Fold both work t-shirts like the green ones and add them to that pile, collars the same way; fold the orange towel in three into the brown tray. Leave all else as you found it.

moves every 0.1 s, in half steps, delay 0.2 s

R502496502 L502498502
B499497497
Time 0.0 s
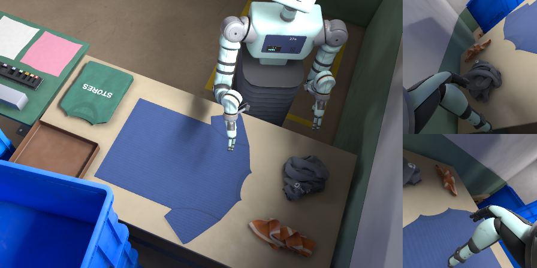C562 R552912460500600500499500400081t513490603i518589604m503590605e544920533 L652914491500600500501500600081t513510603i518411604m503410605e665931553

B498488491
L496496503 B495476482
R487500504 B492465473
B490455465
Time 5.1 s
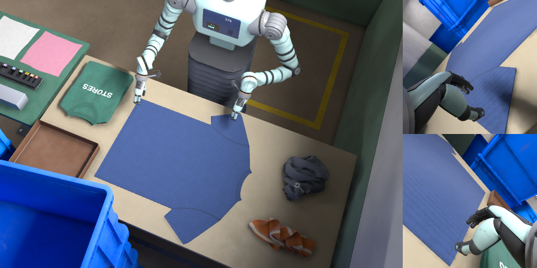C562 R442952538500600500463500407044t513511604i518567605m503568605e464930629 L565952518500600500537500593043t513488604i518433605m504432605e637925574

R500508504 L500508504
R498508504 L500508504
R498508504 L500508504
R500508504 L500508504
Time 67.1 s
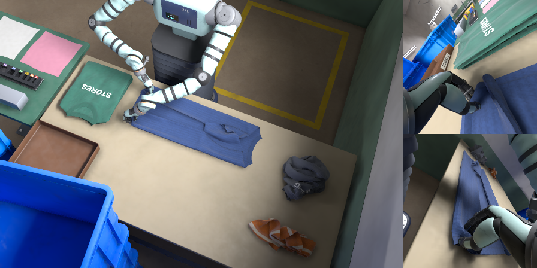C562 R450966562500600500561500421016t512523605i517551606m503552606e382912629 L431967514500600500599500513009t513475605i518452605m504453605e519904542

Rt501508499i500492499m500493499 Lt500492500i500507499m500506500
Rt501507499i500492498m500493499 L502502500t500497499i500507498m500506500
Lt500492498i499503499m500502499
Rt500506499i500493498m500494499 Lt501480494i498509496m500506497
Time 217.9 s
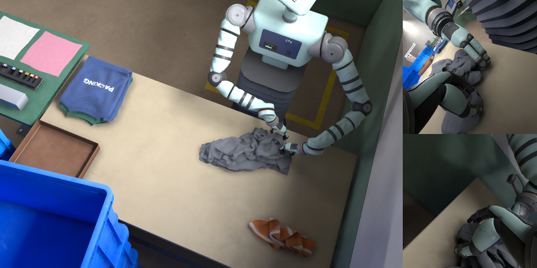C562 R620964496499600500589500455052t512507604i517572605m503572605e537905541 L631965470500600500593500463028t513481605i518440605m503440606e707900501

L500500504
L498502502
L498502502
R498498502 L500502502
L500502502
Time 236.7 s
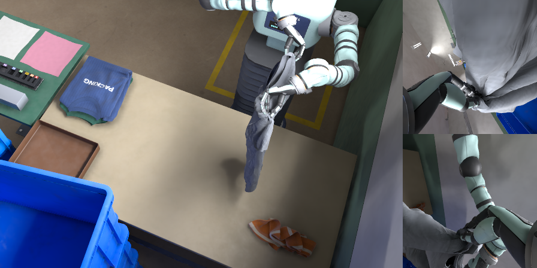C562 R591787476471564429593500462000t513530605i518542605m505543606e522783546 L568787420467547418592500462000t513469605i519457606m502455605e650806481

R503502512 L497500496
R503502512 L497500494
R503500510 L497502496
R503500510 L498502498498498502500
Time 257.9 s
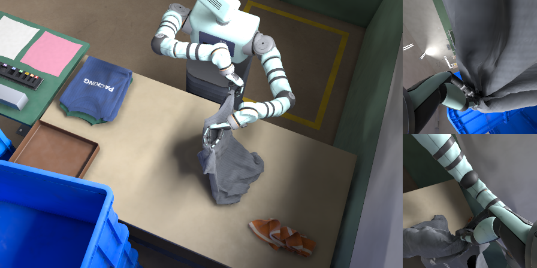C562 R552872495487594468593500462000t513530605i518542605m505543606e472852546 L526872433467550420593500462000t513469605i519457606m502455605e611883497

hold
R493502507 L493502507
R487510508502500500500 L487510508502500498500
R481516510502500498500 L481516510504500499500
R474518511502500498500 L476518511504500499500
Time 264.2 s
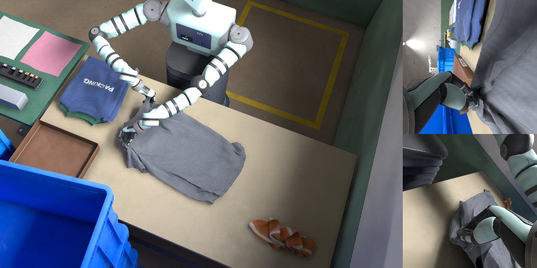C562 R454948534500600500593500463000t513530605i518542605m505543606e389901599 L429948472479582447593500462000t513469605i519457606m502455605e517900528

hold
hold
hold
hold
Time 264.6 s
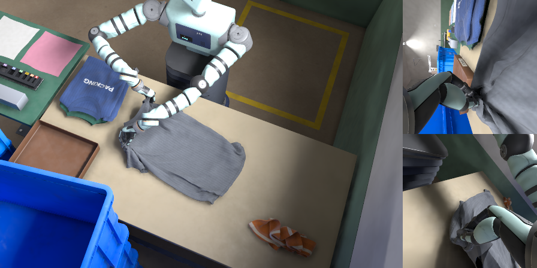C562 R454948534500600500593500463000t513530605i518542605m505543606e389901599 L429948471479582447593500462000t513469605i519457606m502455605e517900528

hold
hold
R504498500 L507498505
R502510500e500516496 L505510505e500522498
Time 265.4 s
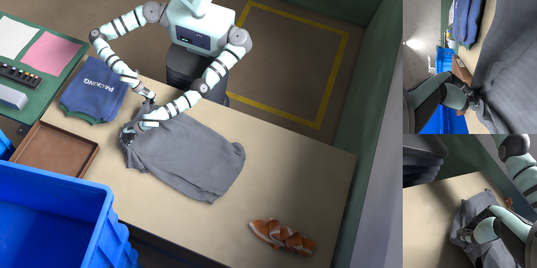C562 R454953534500600500593500463000t513530605i518542605m505543606e389905598 L429954472479583448593500462000t513469605i519457606m502455605e518906527

R504524502498500500500e489538491 L506520503498500500500e512576481
L505498505e505544491
R504494502 L503490504498500502500e498510500
R504492502
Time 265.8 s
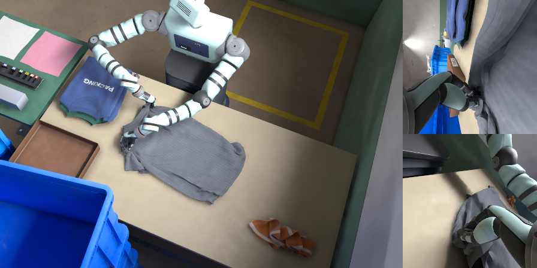C562 R454961534500600500593500463000t513530605i518542605m505543606e386914597 L429962472479583448593500462000t513469605i519457606m502455605e521925523

hold
hold
hold
hold
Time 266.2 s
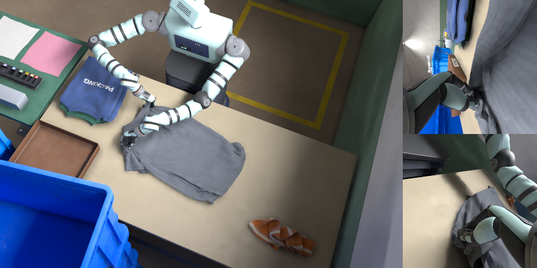C562 R454960534500600500593500463000t513530605i518542605m505543606e386914596 L429960472479582447593500462000t513469605i519457606m502455605e521927523

hold
hold
Rt503530486i498482491m499491495 Lt504471486i497519490m501507496
Rt501512495i500498498m499504499 Lt502489495i499503498m501495500
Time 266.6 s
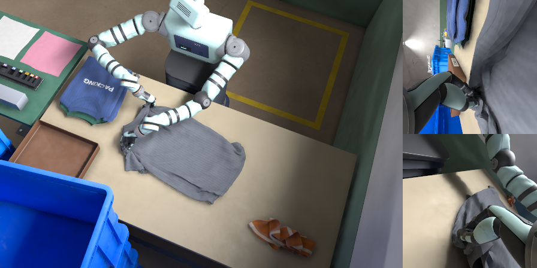C562 R454960534500600500593500463000t513530605i518542605m505543606e386915596 L429961472479582447593500462000t513469605i519457606m502455605e521926523

Rt499488499i500519501m499520500 Lt500512500i500483501m501483501
Rt499478500i500525501m500525500 Lt500523499i500474500m501479500
Rt499474499i499527499m500521499 Lt500526500i499477499m501482500
Rt500485500i500516499m500512500 Lt500516500i499485499m500488500
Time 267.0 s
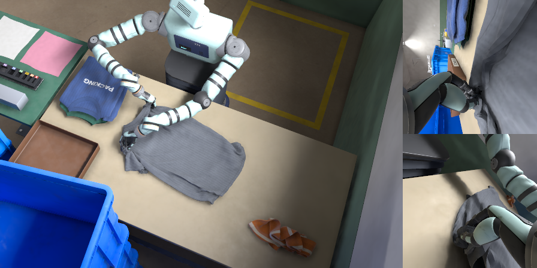C562 R454960534500600500593500463011t513528604i518549606m503553606e386915596 L429961472479582447593500462011t513471604i518450606m503446605e521926523

Ri500506499m500505500 Lt500506500
Li500498500
hold
hold
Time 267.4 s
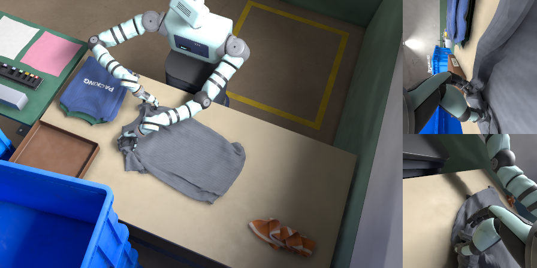C562 R454960534500600500593500463049t513508605i518570605m503570606e386915596 L429961472479582447593500462049t513492605i518430606m503430605e521926523

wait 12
L502496500
hold
hold
hold
hold
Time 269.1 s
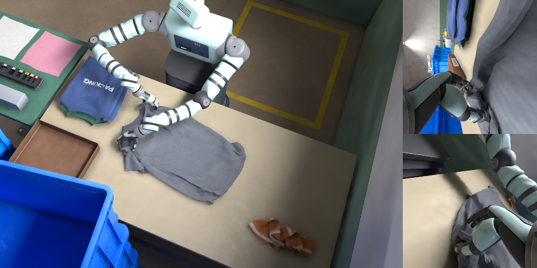C562 R454960534500600500593500463049t513508605i518570605m503570606e386915596 L429961471479582447593500462049t513492605i518430606m503430606e521926523

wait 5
R502488502 L505486507502500500500
R502476502 L509476511502500498500
R504464502 L510464513504500499500
R504458502 L510456515504500499500
R502456500 L510452517504500499500
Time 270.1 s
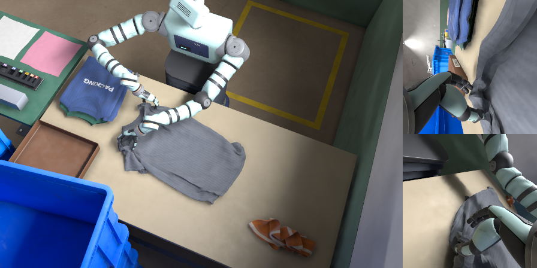C562 R454957534500600500593500463049t513508605i518570605m503570606e386913596 L430958473479583448593500462049t513492605i518430606m503430606e522926522

R502456500 L510452517506500499500
R502454502 L512454516506500499500
R502456502498500502500 L512456516504500499500
R504464502 L508462515504500499500
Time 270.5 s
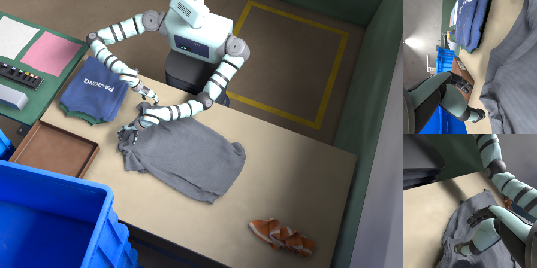C562 R454948534500600500593500463049t513508605i518570605m503570606e385908596 L431948476480585451593500462049t513492605i518430606m503430606e523925521

R504474502 L507472511504500499500
R502484500 L505484507
L504492502
hold
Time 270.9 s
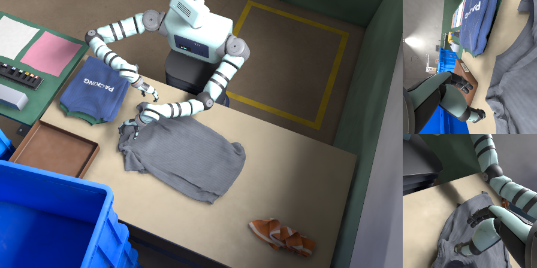C562 R454941534500600499593500463049t513508605i518570605m503570606e385903595 L433941479481587454593500462049t513492605i518430606m503430606e524923519

hold
L504494502
R504488502e502494500 L503484504e498484504
R503472504e506478503 L503468504e497464508
R503456504e509464505 L503454504498500502500e496446514
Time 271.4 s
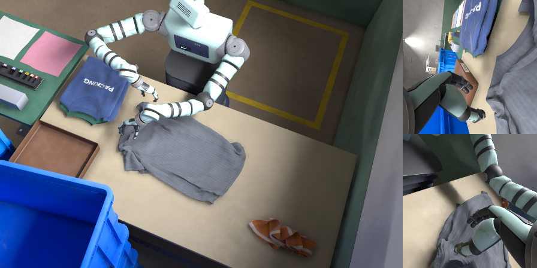C562 R454941534500600499593500463049t513508605i518570605m503570606e385903595 L433941479481587454593500462049t513492605i518430606m503430606e524923519

R503448504e511458505 L503446504e494436517
R504444502e511456505 L506444503e492430519
R502450500e511458505 L504450500e492432519
R502458500e509460505 L504458500e492436519
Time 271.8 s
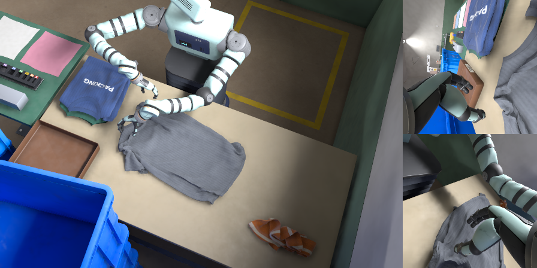C562 R454932535500600499593500463049t513508605i518570605m503570606e386895597 L433932479481586453593500462049t513492605i518430606m503430606e524913521

R502458500e509462505 L504460502e492438519
R502456500e510460503 L502456502e489434521
R502458500e510462503 L504458502e487434521
R504460500e510462503 L504460502e487434521
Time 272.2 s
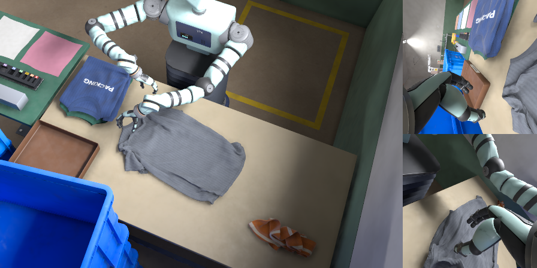C562 R454921534500600499593500463049t513508605i518570605m503570606e389883599 L433921479481586453593500462049t513492605i518430606m503430606e522895526

R504460500e510462503 L504460502e485432522
R502466500e510468503 L504466500e483432524
R500478500e508478503 L504480502500500498500e483444520
R502492500e504494499 L504494502e488470513
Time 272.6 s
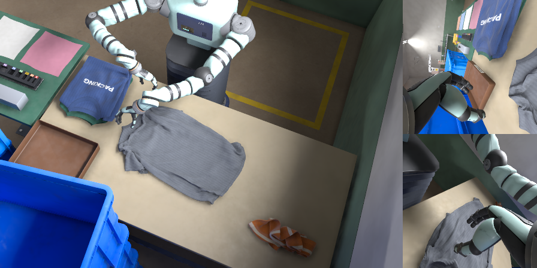C562 R454912534500600499593500463049t513508605i518570605m503570606e391875600 L432912479481586453593500462049t513492605i518430606m503430606e520881531

hold
hold
hold
hold
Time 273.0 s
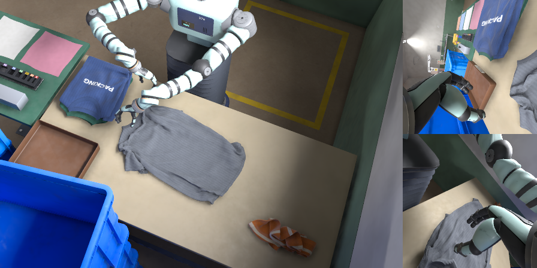C562 R454912534500600499593500463049t513508605i518570605m503570606e391874600 L432912479482587454593500462049t513492605i518430606m503430606e518878533

R501496504500504500500t500504500i500497500m500496500 L515494506502496502500t500496500i500503500m500504500
R499498506500508500500m500498500 L523496507504492502500i500502500m500501500
R497498506500510500500t501514498i500491499m500495499 L531498508504490500500t501487499i500508499m500505499
R495500507500512500500t500501500i500499500m500499500 L537500507506488501500t500499500i500501500m500501500
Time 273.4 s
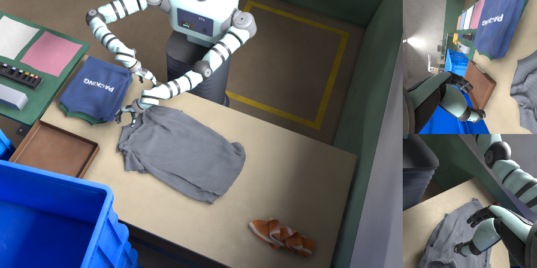C562 R454912534500600499592500461046t513510605i518569605m503568606e391874601 L434912479482587454593501464046t513490605i518431606m503431606e521882531

R493502507500516500500t500510498i500493499m500495499 L541502507508486503500t501490498i500507499m500505499
R491502509500518500500t499496500i500502500m500499500 L549502510508482503500t500503500i500499500m500501500e544544489
R491504511500520500500t500497500 L555502511508478503500e557538481
R488504513500522500500 L561504512510478503500t499505501e565528476
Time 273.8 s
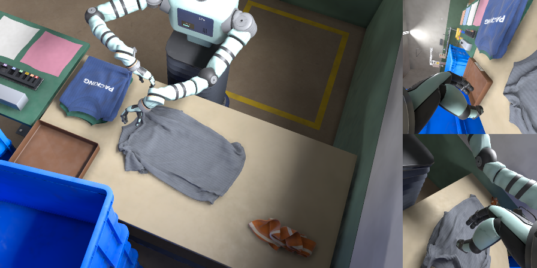C562 R452912535500600499588500453036t513516604i518564605m503566605e389873604 L440912480485589456596503472037t513484604i518435605m503434605e527890530

R488504513500524500500m500501500 L565506512512476501500e567524478
R486506512500526500500 L567506512512476501500e560528487
R484506512500526500500 L567506512512476503500e559528493
R484506512500526500500 L567506510512474503500e559522495
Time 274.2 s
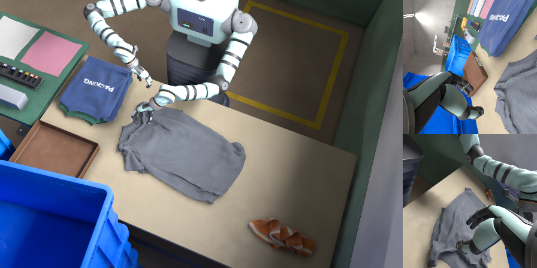C562 R449914538500600499579500439039t513514604i518565605m503565605e387872609 L453914482490591460599506490039t513486605i518435605m503435605e542898526

R486506512500528500500 L569506511512474503500
R486506512500526502500 L569506511512474503500
R486506512500526500500 L569504511512474501500
R486506512502526500500 L569506511512474501500
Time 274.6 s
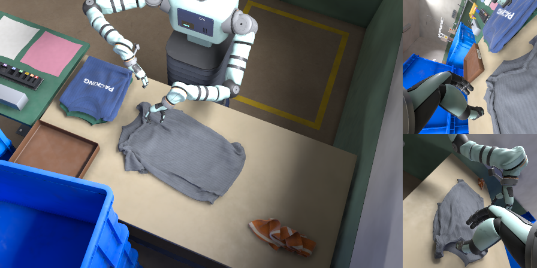C562 R445916540500600499564499423039t513513604i518565605m503565605e386871615 L468916485495594466599509510039t513487605i518435605m503435605e555905525

R486506512500526500500 L567506510512474503500
R484506512500526500500 L567506508512474503500
R486506512500526500500 L567506510512474501500
R484506512500526502500 L569506511512474501500
